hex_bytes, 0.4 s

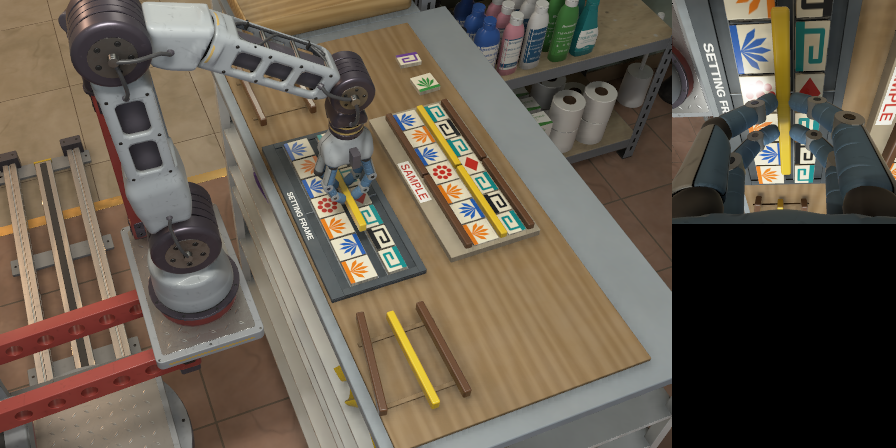R 19 1088 997, 0 100 1, 94 0 35, 9, tips 18 -13 147, 18 12 147, -18 13 146, -18 -12 147. Base. Camera 1165, 0 77 64, 100 0 0

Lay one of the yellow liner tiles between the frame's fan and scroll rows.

4B082D864800800800FFF800800800800800800800800800800800800800800800
